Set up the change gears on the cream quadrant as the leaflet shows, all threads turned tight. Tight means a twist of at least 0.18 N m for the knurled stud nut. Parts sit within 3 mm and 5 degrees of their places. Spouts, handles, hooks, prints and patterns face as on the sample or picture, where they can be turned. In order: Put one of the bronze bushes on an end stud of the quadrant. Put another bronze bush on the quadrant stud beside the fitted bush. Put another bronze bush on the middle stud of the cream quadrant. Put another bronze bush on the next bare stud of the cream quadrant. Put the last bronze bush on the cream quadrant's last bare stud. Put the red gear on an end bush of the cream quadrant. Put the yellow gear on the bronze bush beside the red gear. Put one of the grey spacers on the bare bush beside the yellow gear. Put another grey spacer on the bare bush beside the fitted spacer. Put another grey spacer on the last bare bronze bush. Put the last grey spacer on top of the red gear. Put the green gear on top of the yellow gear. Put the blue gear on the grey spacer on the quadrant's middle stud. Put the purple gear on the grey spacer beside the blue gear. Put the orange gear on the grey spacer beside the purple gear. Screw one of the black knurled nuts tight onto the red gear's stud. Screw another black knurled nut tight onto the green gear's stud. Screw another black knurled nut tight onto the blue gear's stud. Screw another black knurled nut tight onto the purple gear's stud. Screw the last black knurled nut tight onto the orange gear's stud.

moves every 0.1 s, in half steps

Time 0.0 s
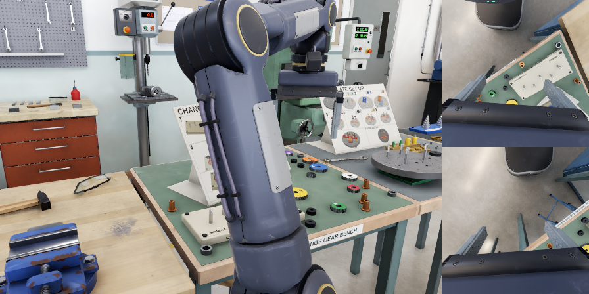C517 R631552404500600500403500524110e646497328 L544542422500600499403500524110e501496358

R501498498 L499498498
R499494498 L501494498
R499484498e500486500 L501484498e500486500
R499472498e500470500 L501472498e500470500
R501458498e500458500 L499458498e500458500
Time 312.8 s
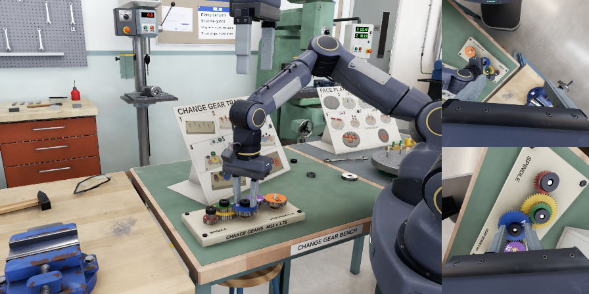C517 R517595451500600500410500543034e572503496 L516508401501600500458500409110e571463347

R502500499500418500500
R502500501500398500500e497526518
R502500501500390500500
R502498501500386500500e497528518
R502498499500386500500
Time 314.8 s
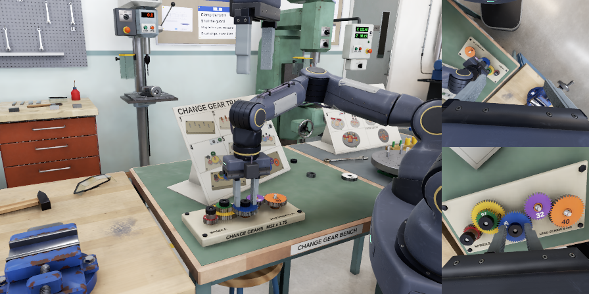C517 R517595451500600500593500538034e570525507 L516508401501600500458500409110e571462347

R502498501500388500500
R502498501500388500500e499518504
R502498499500388500500
R502500499500388500500e498516501
R502498501500390500500
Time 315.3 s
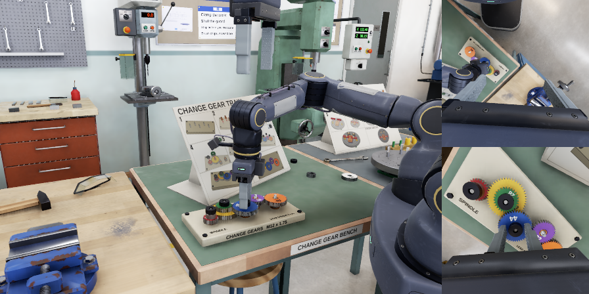C517 R517595451500600500517500599034e570528508 L516508401501600500458500409110e571463347

R502498501500390500466e501514504
R502498501498406499500
R502500499498424499500
R502498501500458500500
R502498499500484500500
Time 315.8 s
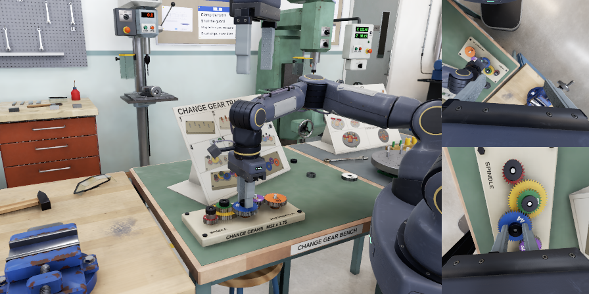C517 R517595451500600500454500589025e570530508 L516508401501600500458500409110e571463347

hold
hold
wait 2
R502498501500528500500e501504502
R502498501500558500500
R502498501500584500500e499496498
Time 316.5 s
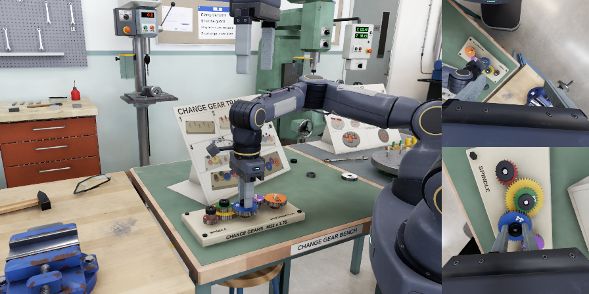C517 R517595451500600500472500596024e570530508 L516508401501600500458500409110e571463347

R502498501502602501500
R502498501502610501500e501490498
R502498501502612501500
R502498501502612501500e499490496
R502498501502612501500
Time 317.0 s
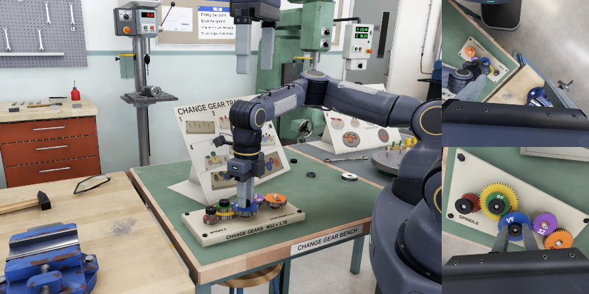C517 R517595451500600500564500577024e570527508 L516508401501600500458500409110e571463347

R502498501502610501500e499488496
R502498501502610501500
R502498501500612500500e501484496
R502498501500614500500
R502498501500612500500e500486494
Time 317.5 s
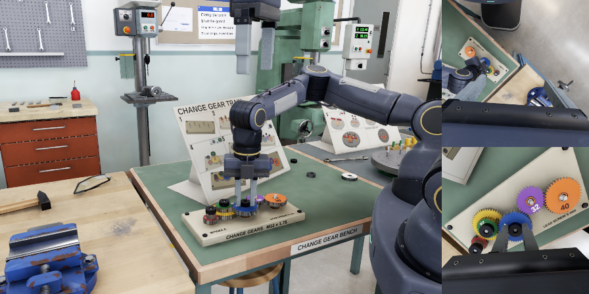C517 R517596451500600500599500488024e571523507 L516508401501600500458500409110e571462347

R502498501500612500500
R502498501500614500500e500486494
R502498501500612500500
R502498501500614500500e500486494
R502498501500614500500
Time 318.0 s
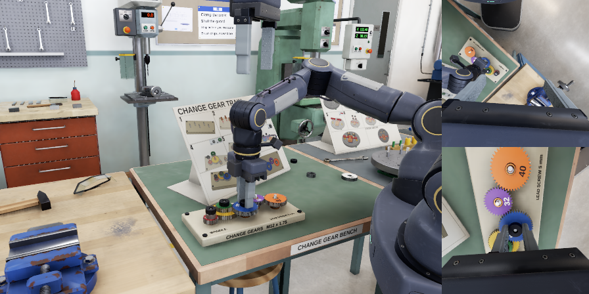C517 R517596451500600500541500409024e571518505 L516508401501600500458500409110e571463347

R502498501500610500500e499482489
R502498501500610500500e499484489
R502498501500614500500
R502498501500614500500e499480487
R502498501500612500500
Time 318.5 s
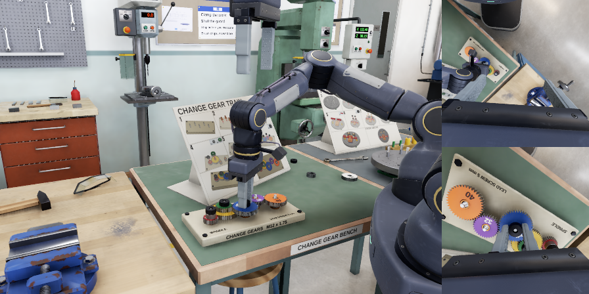C517 R517596451500600500445499416024e571513503 L516508401501600500458500409110e571463347

R502498501500612500500e499482487
R502498501500612500500
R502498501500614500500e500480485
R502498501500612500500
R502498501500608500510e499482483
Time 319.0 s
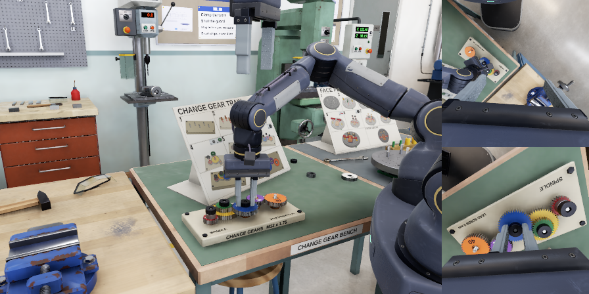C517 R517596451500600500400500502024e572507499 L516508401501600500458500409110e571463347

R502498501501594498506
R502498501500572500509
R502498501500544500500
hold
hold
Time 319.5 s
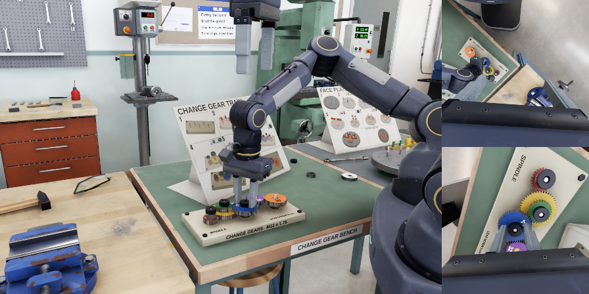C517 R517596451500600500416500554033e572503496 L516508401501600500458500409110e571463348

R502498499500494500500
R502498499500472500500e498512508
R502500501500446500500
R502500501500418500500
R502498499500398500500e496524515
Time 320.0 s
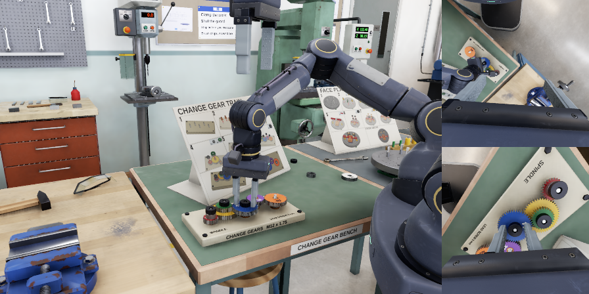C517 R517596451500600500402500521033e572506498 L516508401501600500458500409110e571463347

R502498501500390500500
R502500501500390500500e497528518
R502500499500390500500
R502500501500388500500e498526514
R502498501500388500500
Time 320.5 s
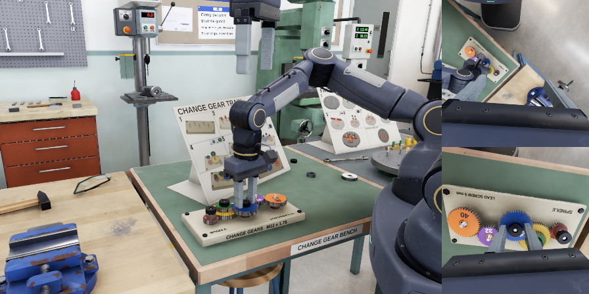C517 R517596451500600500430500429033e571512502 L516508401501600500458500409110e571462347

R502498501500386500500e499524512
R502498499500388500500
R502500499500388500500e497524510
R502498501500388500500
R502500501500388500500e497526510
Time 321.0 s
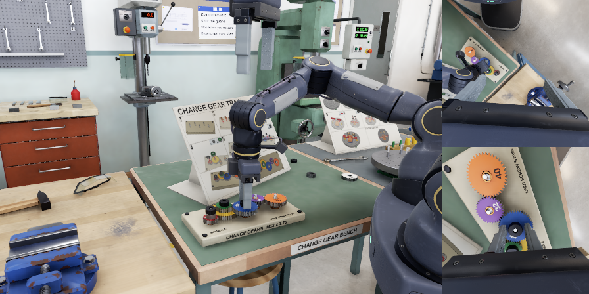C517 R517596451500600500524500403033e571518505 L516508401501600500458500409110e571463347

R502500499500390500500
R502500501500388500500
R502498501500388500500e498518506
R502498499500390500500
R502498499500388500500e498520506
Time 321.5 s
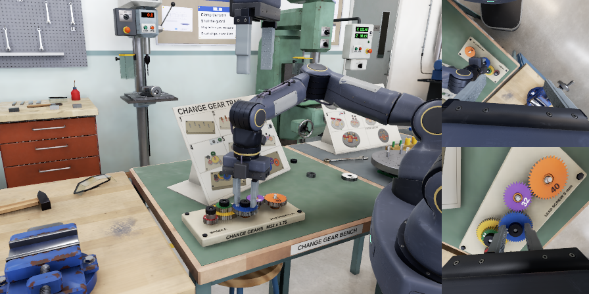C517 R517596451500600500595500468033e571522506 L516508401501600500458500409110e571462347

R502498499500386500500
R502500501500386500500e497520503
R502498501500388500500
R502498501500388500500e499516504
R502498501500388500500
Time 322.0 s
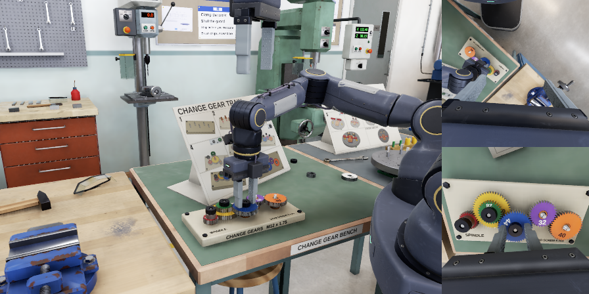C517 R517595451500600500576500565033e570526507 L516508401501600500458500409110e571462347

R502500499500388500500e498516501
R502498499500386500500
R502500501500390500500e498518501
R502498501500392500467
R502500501498406499500
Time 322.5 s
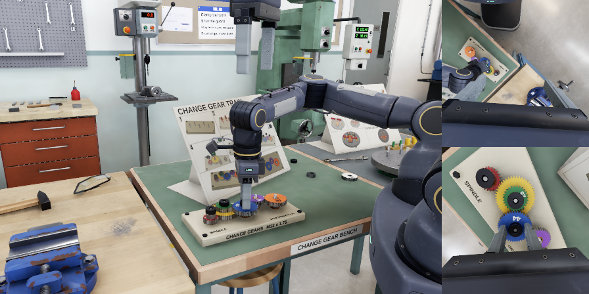C517 R517596451500600500487500599033e570530508 L516508401501600500458500409110e571463347

R502498501500426500500e499510502
R502498501500458500500
hold
hold
hold
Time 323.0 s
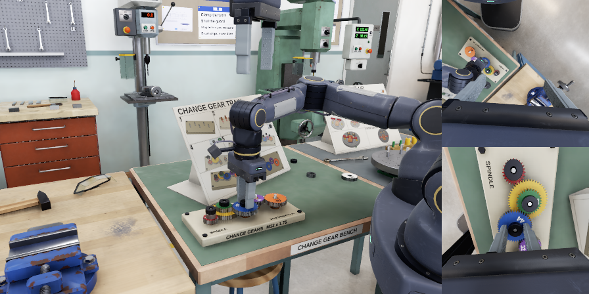C517 R517596451500600500454500589025e570531508 L516508401501600500458500409110e571462347

hold
hold
R501500498500524500500
R500500500500552500500
R500500500499578502500
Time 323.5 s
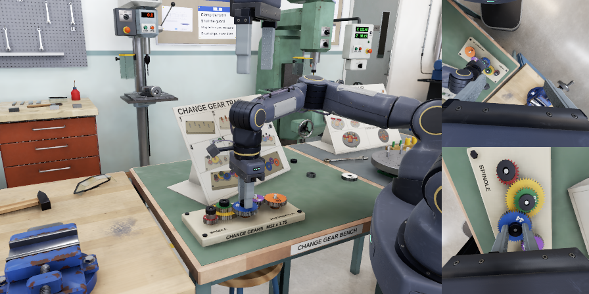C517 R517596451501600500469500595025e570530508 L516508402501600500458500409110e571462347

R502500501499594502500e499496498
R502500501500600500500
R502500501500602500500
R502500501502600501500e499488496
R502500501502602501500
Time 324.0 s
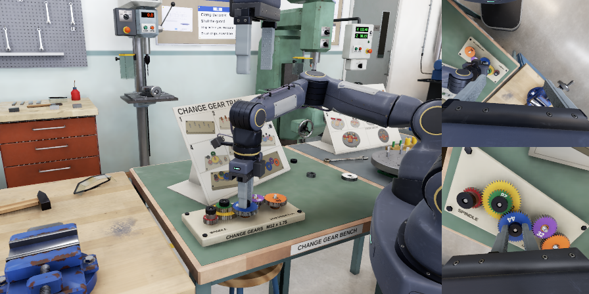C517 R517596451500600500553500585025e570527508 L516508401501600500458500409110e571463347

R502500501502604501500e501492498
R502500501500600500500
R502500501500600500500e501492498
R502500501500598500500
R502500501500584500500
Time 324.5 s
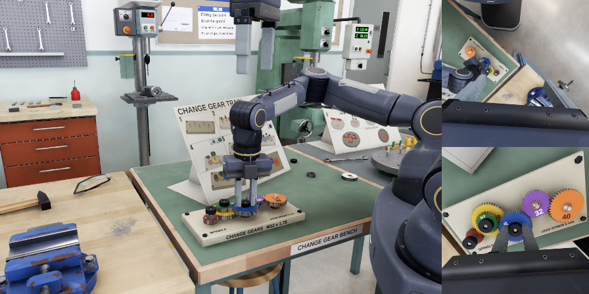C517 R517596451500600500600500510025e570524507 L516508401501600500458500409110e571463347

R502498501500568500500e497494495
R502498501500538500500
hold
R502498501500502500500
hold
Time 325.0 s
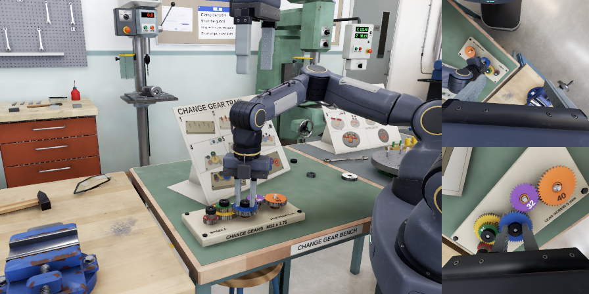C517 R517596451500600500598500478025e571523507 L516508401501600500458500409110e571462347

R502498501500504500500
R502498501500528500500
R502498501500556500500
R502498501500584500500e499492496
R502498501500602500500
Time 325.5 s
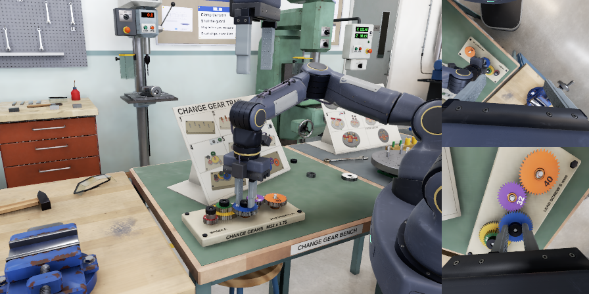C517 R517596451500600499578500437025e571521506 L516508401501600500458500409110e571462347

R502498501500610500500e500486494
R502498501500612500500
R502498501500596500500
R502498501500578500500e500490494
R502498501500544500500
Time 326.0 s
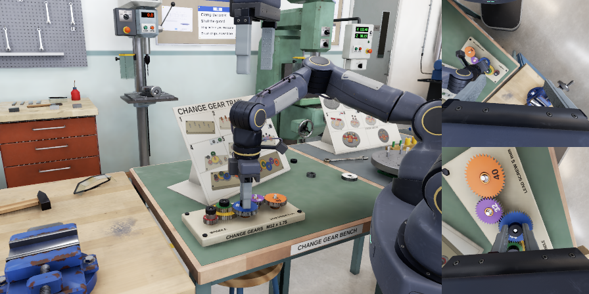C517 R517596451500600500507500400025e571517505 L516508401501600500458500409110e571463347

R502498501500516500500
hold
hold
R502498501502528501500
R502498501502558501500
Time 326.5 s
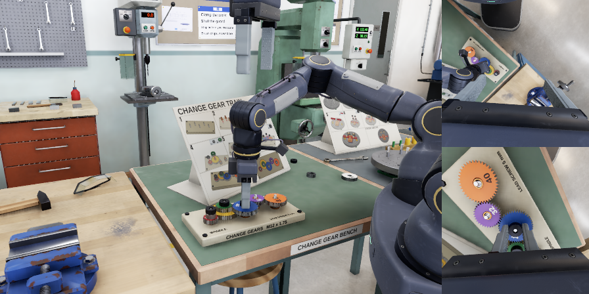C517 R517596451500600500491500400025e571516504 L516508401501600500458500409110e571463347

R502498501500586500500e500488494
R502498501500602500500
R502498501500596500500
R502498501500578500500e500490494
R502498501500546500500
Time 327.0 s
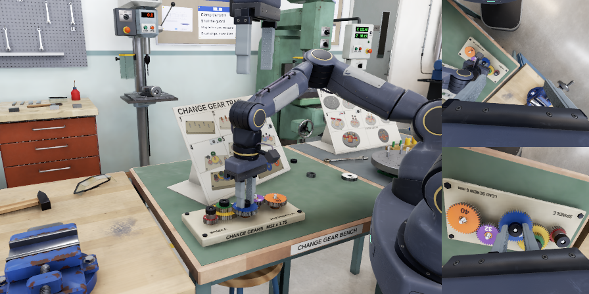C517 R517596451500600500425500434025e571512502 L516508401501600500458500409110e571463347

hold
hold
hold
R502498499500514500500
R502498499500526500500
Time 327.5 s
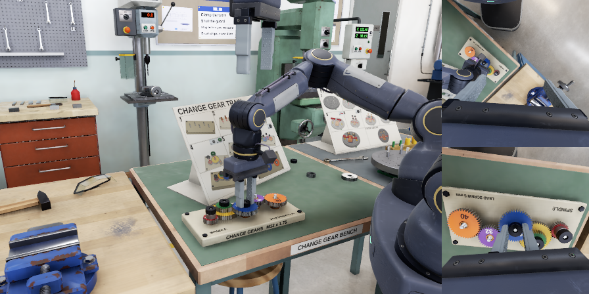C517 R517596451500600500419500441025e571512502 L516508401501600500458500409110e571463347

R502498501500522500500
hold
hold
R502500501502514501500
R502500501502528501500
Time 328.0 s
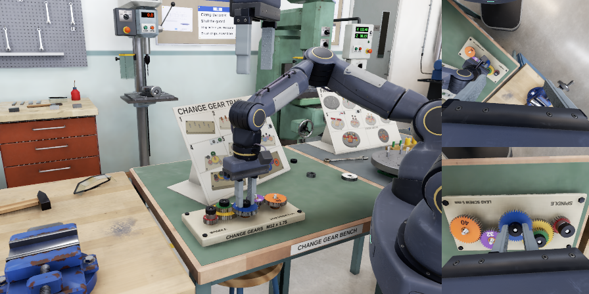C517 R517596451500600500412500452025e571511501 L516508401501600500458500409110e571463347

R502498499500522500500
hold
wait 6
R502498499500502500510
hold
hold
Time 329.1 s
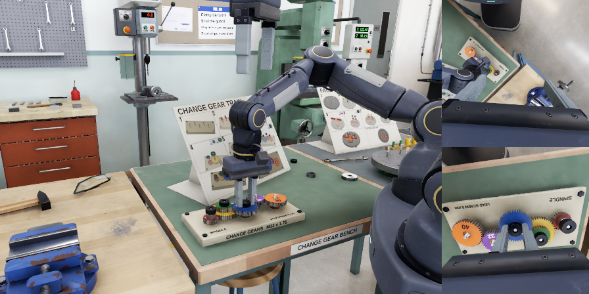C517 R517596451500600500409500458024e571510501 L516508402501600500458500409110e571463347

hold
hold
hold
R502486501499496502500
R504464501499490502500e509490505
R511442513500482500506e521480514
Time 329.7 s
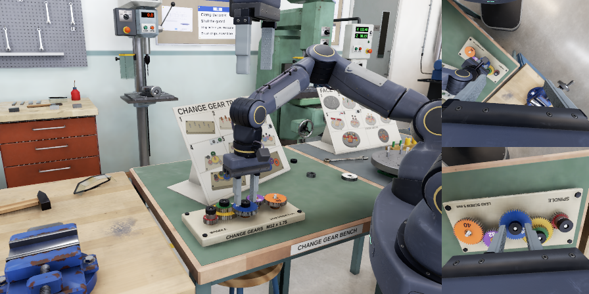C517 R517593451500600500410500455034e572509501 L516508401501600500458500409110e571463347

R519428535500474500500e536470525
R530436563500470500500e555470541
R542464585500468500500e566480554
R550484602500468500500e574488561
R551496604500468500500e576494560
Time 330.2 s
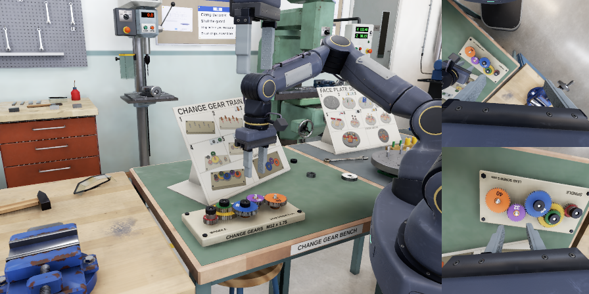C517 R526580468499600500425499433040e588502513 L516508402501600500458500409110e571462347

R551502604501468498500e576500553
R551502604501466498500e578500547
R551502604500468500500e578502541
R551502604500468500500e579502535
R550504602500468500500e575504530
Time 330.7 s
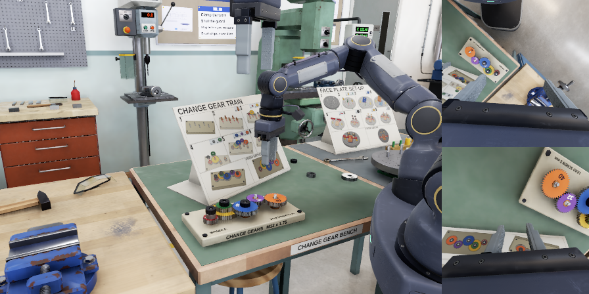C517 R539581496500600499448499415040e609502525 L516508402501600500458500409110e571463347

R551502604502466501500e574504525
R551502604502466501500e571506521
R551502604501468498500e566510517
R551502606501468498500e560512515
R551502604500466500500e557512512
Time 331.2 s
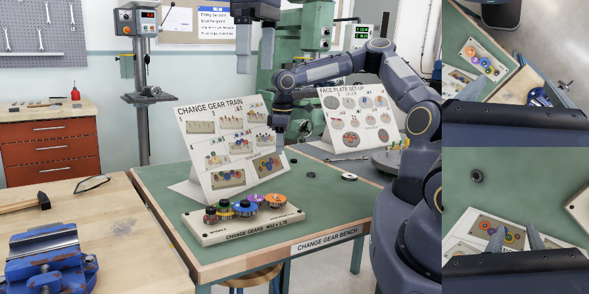C517 R552582524500600499475500403040e627504530 L516508402501600500458500409110e571463348

R551502604500466500500e553516511
R552502602502468501500e547520509
R552502602502468501500e541520510
R551502604502466501500e533522509
R549506604500466500500e522526510
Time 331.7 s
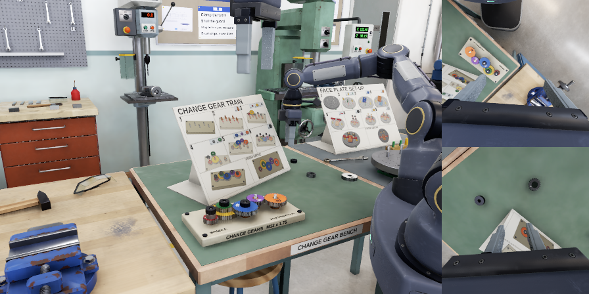C517 R565583552500600500505500400040e640509533 L516508402501600500458500409110e571462348

R548514599500468500500e518532511
R542532587502468501500e513540514
R533556566502466501500e506550516
R521566542502466499500e499552516
R510556517502468499500e499538510
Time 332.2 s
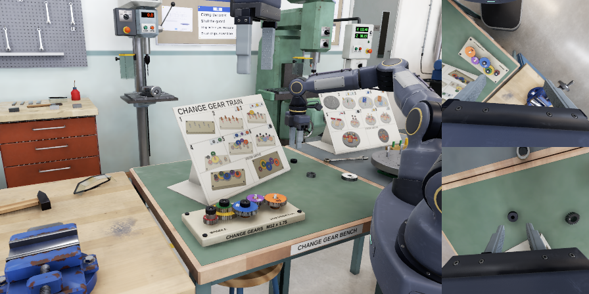C517 R575594572500600499534499406040e643520537 L516508402501600500458500409110e571463348

R503534503502474501500
R502514499
hold
hold
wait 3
R499496496
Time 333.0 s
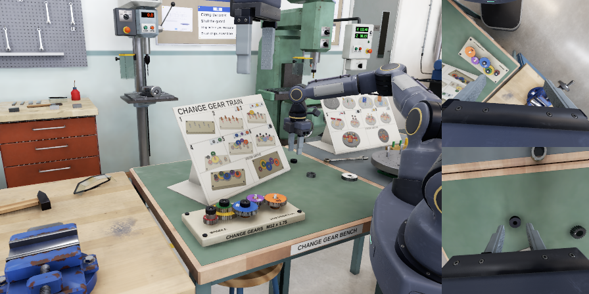C517 R575599573500600500545500411040e643523537 L516508402501600500458500409110e571463348

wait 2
R501498498
hold
R501500498
R501512498
R501524498
